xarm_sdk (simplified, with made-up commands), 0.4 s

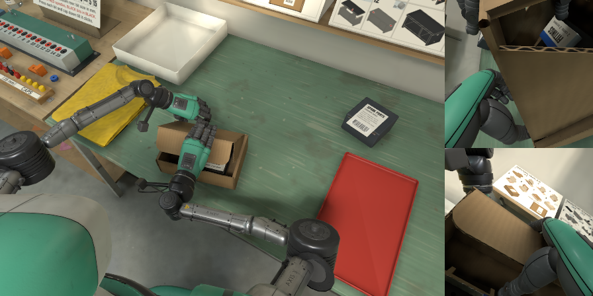R 537 -26 129, 79 -6 -62, 61 -8 79, 96, tips 15 -9 124, 22 107 124, 4 100 126, -13 97 122, -28 107 101. L 653 30 70, 34 -5 -94, 2 100 -4, 50, tips 15 -15 124, 21 -79 125, 4 -80 125, -12 -80 121, -27 -82 109. Base. Camera 74 -237 838, 53 17 -83, 21 -98 -6
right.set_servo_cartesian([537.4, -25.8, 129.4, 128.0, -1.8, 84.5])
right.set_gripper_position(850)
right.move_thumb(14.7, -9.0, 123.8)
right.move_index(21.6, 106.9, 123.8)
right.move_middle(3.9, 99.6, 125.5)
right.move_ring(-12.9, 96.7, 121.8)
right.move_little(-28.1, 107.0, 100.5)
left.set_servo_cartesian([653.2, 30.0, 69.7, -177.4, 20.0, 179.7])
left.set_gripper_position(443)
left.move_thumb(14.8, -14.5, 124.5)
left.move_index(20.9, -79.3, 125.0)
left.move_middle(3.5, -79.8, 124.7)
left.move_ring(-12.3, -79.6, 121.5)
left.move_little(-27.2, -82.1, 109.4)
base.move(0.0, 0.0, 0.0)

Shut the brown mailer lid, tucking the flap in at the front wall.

right.set_servo_cartesian([518.0, -25.5, 126.7, 145.2, -0.6, 83.5])
right.set_gripper_position(762)
right.move_thumb(14.1, -10.9, 123.7)
right.move_index(21.5, 108.1, 123.1)
right.move_middle(3.8, 100.6, 125.5)
right.move_ring(-12.9, 97.7, 121.8)
right.move_little(-28.1, 107.6, 100.8)
left.set_servo_cartesian([652.1, 29.2, 65.2, -177.8, 19.9, 179.2])
left.set_gripper_position(450)
left.move_thumb(15.5, -14.8, 124.5)
left.move_index(22.9, -81.3, 126.0)
left.move_ring(-12.3, -79.7, 121.5)
left.move_little(-27.1, -81.3, 109.3)
base.move(0.1, 0.0, 0.0)
